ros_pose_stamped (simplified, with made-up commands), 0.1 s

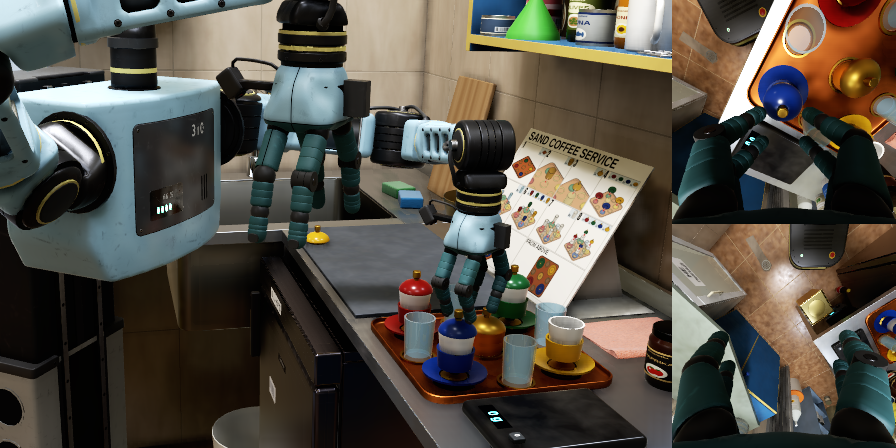R 423 -267 334, 0 0 -100, 0 100 0, 112, tips 19 -66 131, 19 66 131, -19 66 131, -19 -66 131. L 502 120 124, 0 0 -100, 37 93 0, 36, tips 19 26 131, 19 -26 131, -19 -25 131, -19 26 131. Base. Camera 710 -939 526, -35 90 -27, 93 37 3
right_pose: {position: {x: 0.4232, y: -0.2670, z: 0.3340}, orientation: {x: -0.001, y: -1.000, z: 0.000, w: 0.002}}
right_gripper: {position: 0.1117}
right_thumb: {thumb_x: 0.0186, thumb_y: -0.0659, thumb_z: 0.1311}
right_index: {index_x: 0.0186, index_y: 0.0658, index_z: 0.1312}
right_middle: {middle_x: -0.0186, middle_y: 0.0658, middle_z: 0.1312}
right_ring: {ring_x: -0.0186, ring_y: -0.0657, ring_z: 0.1312}
left_pose: {position: {x: 0.5019, y: 0.1202, z: 0.1238}, orientation: {x: -0.188, y: -0.982, z: 0.000, w: 0.001}}
left_gripper: {position: 0.0363}
left_thumb: {thumb_x: 0.0187, thumb_y: 0.0263, thumb_z: 0.1308}
left_index: {index_x: 0.0186, index_y: -0.0262, index_z: 0.1311}
left_middle: {middle_x: -0.0186, middle_y: -0.0255, middle_z: 0.1312}
left_ring: {ring_x: -0.0186, ring_y: 0.0256, ring_z: 0.1309}
base: {forward: 0.0000, left: 0.0000, turn_left: 0.000}

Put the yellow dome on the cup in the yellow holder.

right_pose: {position: {x: 0.4231, y: -0.2672, z: 0.3340}, orientation: {x: -0.001, y: -1.000, z: 0.001, w: 0.002}}
right_thumb: {thumb_x: 0.0186, thumb_y: -0.0658, thumb_z: 0.1312}
right_index: {index_x: 0.0186, index_y: 0.0657, index_z: 0.1312}
right_middle: {middle_x: -0.0186, middle_y: 0.0657, middle_z: 0.1312}
left_pose: {position: {x: 0.4825, y: 0.1573, z: 0.1507}, orientation: {x: -0.185, y: -0.983, z: 0.000, w: -0.003}}
left_gripper: {position: 0.0369}
left_thumb: {thumb_x: 0.0187, thumb_y: 0.0270, thumb_z: 0.1307}
left_index: {index_x: 0.0186, index_y: -0.0271, index_z: 0.1310}
left_middle: {middle_x: -0.0186, middle_y: -0.0264, middle_z: 0.1312}
left_ring: {ring_x: -0.0186, ring_y: 0.0254, ring_z: 0.1311}
base: {forward: 0.0001, left: 0.0000, turn_left: 0.000}
